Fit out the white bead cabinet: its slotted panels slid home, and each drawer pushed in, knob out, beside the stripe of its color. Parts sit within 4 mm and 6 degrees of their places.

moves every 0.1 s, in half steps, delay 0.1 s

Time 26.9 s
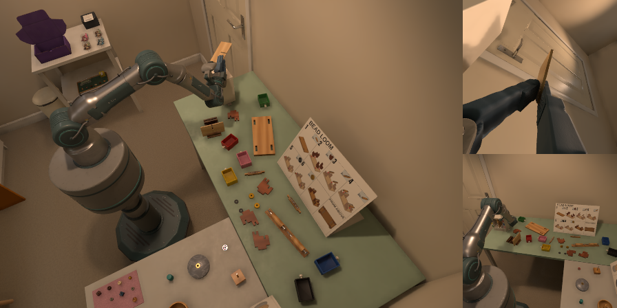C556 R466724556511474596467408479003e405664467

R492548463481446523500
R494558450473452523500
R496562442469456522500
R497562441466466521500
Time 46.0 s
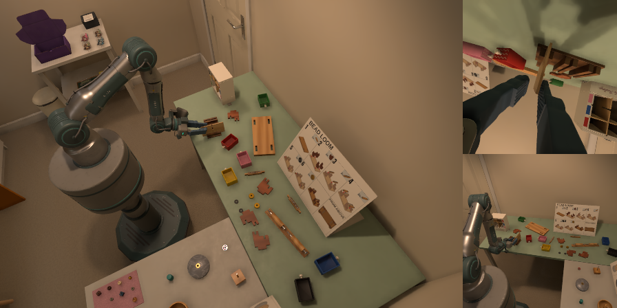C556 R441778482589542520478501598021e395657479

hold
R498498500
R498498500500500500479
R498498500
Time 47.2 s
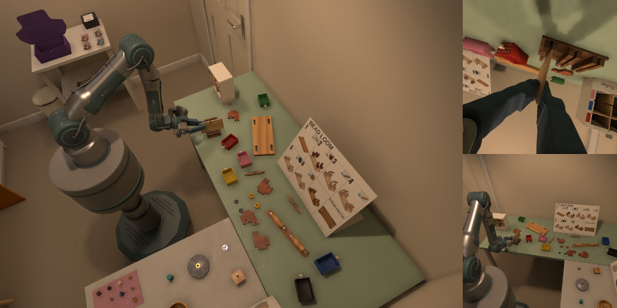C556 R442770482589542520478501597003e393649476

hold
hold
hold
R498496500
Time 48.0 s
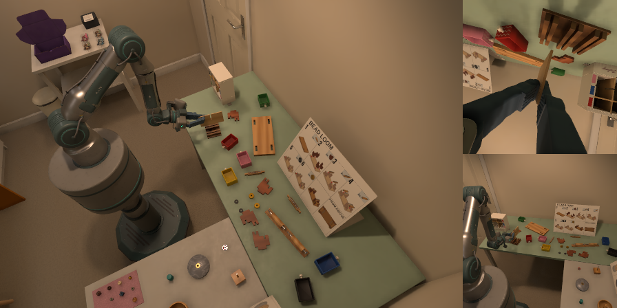C556 R444761486588540525476493597003e390640472

R555450590556478500500
R552442588556476502500
R548438584556474503500
R545434578555470506500
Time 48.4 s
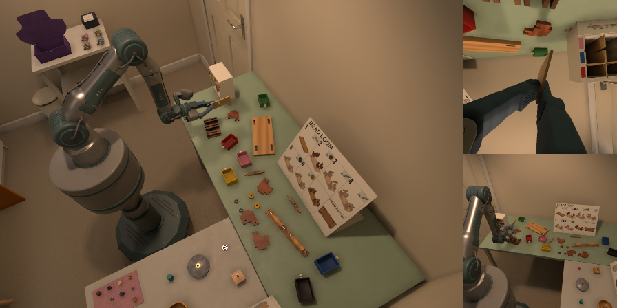C556 R456753503584526548465459584003e393640468

R541434574553466508500
R538434572550464508500
R532438570547462510500
R525444568544458512500
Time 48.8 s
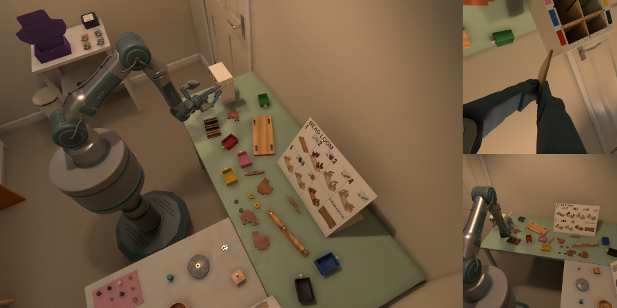C556 R464742517573511568455434559003e398642462

R520452563539454517500
R515462559536452518500
R508472555531450520500
R502482550525450522500
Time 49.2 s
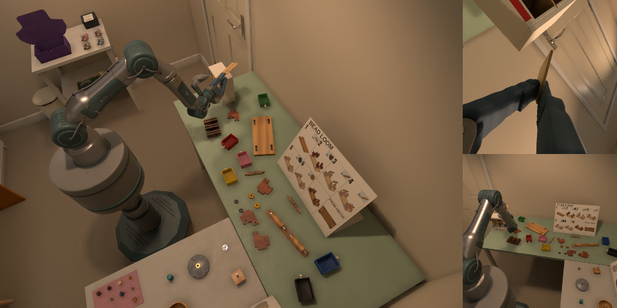C556 R470731532547492588451415518003e403649458

R495492543519448524500
R488502535512446525500
R485514526504446526500
R483524514498446527500
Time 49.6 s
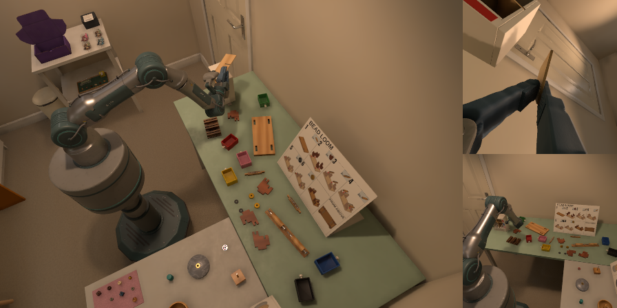C556 R471729541520484597462408493003e409661457

R480534502489448527500
R478544492480450528500
R479546486476456526500
R483544481474466522500
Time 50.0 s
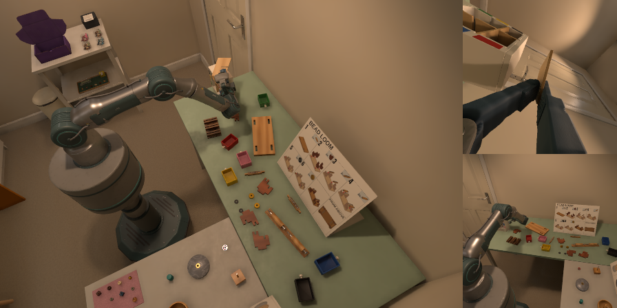C556 R467736543482489598488402487003e414677455

R488532484480478513500
R492514491490490505500
hold
hold
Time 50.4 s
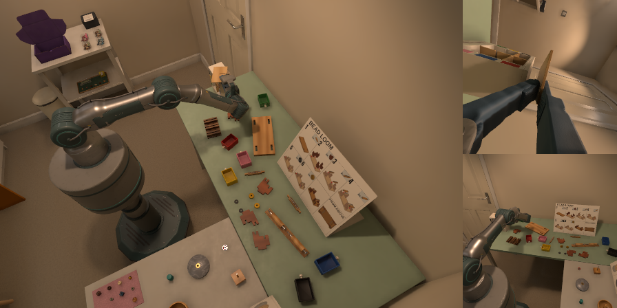C556 R465743540466499594500400500003e415686454

R496496499500500500500
hold
R496506499
R499520497
R499528497500502500500
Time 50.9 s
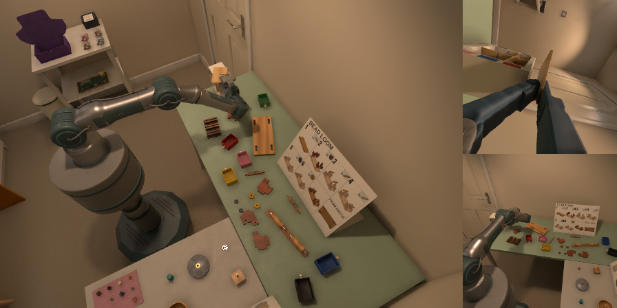C556 R465744540465500594501400500003e415686454

R497526497
R496514499500500500514
hold
hold
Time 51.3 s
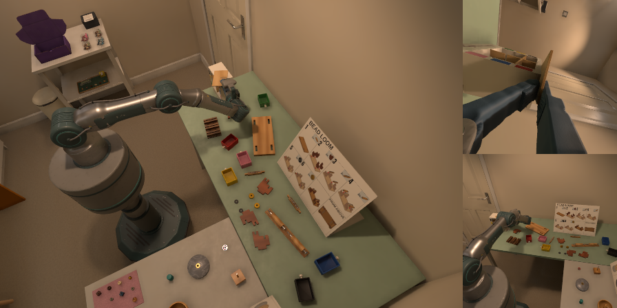C556 R465749540466500594501400500004e416691454

hold
hold
hold
hold
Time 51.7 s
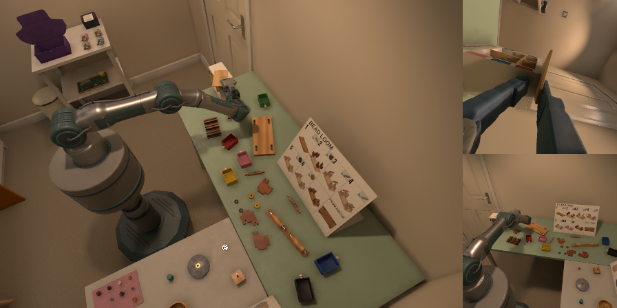C556 R465750540466500594501400500020e416692454

hold
R498492495
R502486484
R512486457
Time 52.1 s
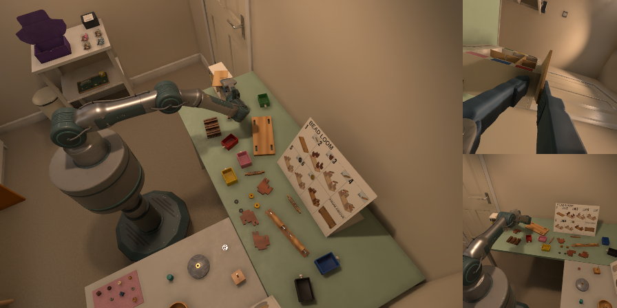C556 R465749539465500594501400500020e416691454

R521488433500502500500
R529480428504504500500
R531458445513508498500
R529424485526516499500
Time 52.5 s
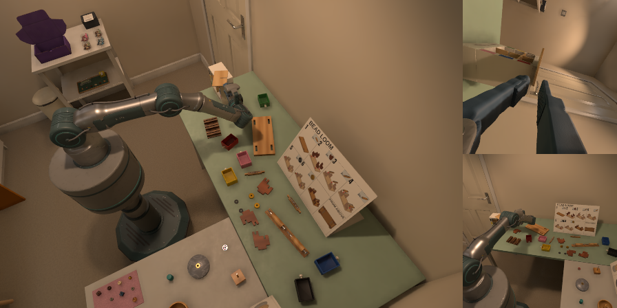C556 R470746527467498595501400498020e418689447

R527394520536524500500
R520382546542532498500
R517386556544538497500
R508396567543544496500
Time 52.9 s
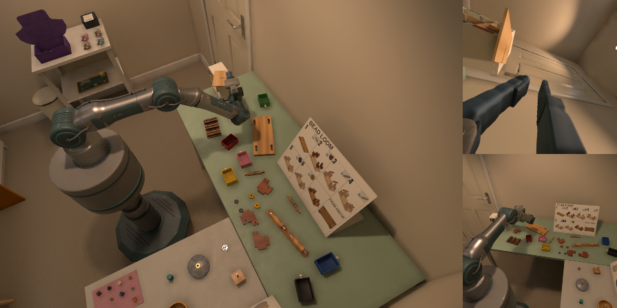C556 R476726531485474595497404474020e417682448

R500408576539550496500
R486432584532556497500
R476454584524560500500
R467478577513564502500
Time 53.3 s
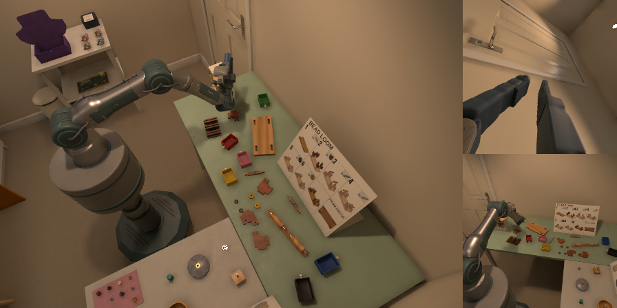C556 R476710546516452586481413455020e410670461

R462492563506566505500
R458508545499566507500
R457520531496566509500
R459530515492564513500
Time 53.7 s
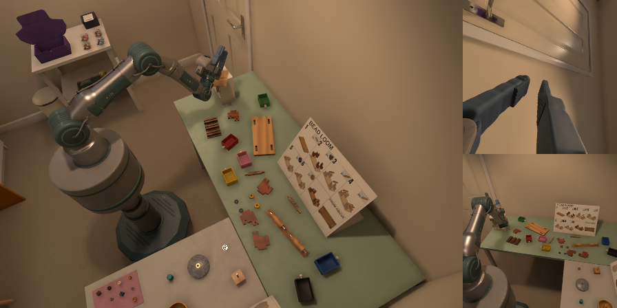C556 R471709557548450572467414463020e397661479

R456538502489564515500
R451546485490564518500
R446554473489562522500
R444566461490560526500
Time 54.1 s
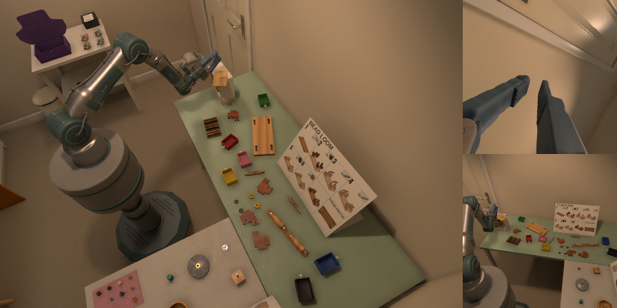C556 R461718557582462544464408488020e382658493

R443578450492558532500
R444592441497554535500
R443598437503550538500
R450594442507542535500
